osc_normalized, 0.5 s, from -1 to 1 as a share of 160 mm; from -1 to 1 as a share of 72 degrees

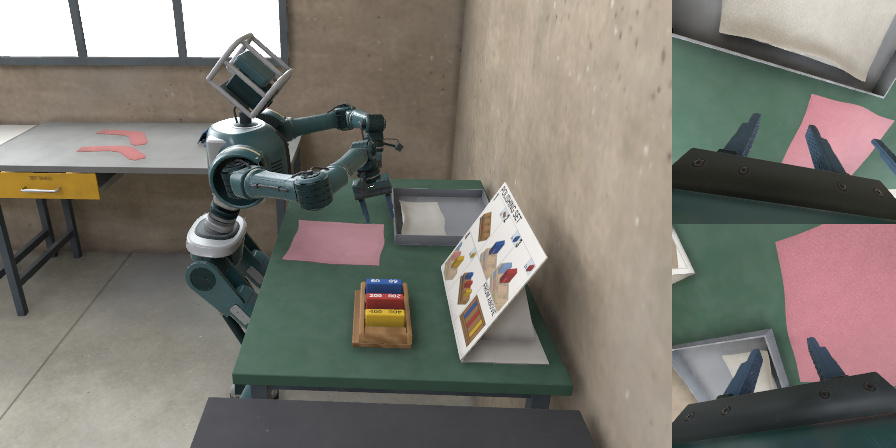R 450 -159 93, 25 -2 -97, -97 3 -25, 63. L 432 52 103, 1 -20 -98, 4 -98 20, 63. Base. Camera 415 -1799 830, -5 90 -42, 100 6 -1

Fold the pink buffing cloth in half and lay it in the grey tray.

[-0.254, -0.202, -0.056, 0.001, 0.061, -0.013, -0.15, -0.213, -0.178, -0.080, 0.049, -0.018, -0.450, -0.15, 0.000, 0.000, 0.000]
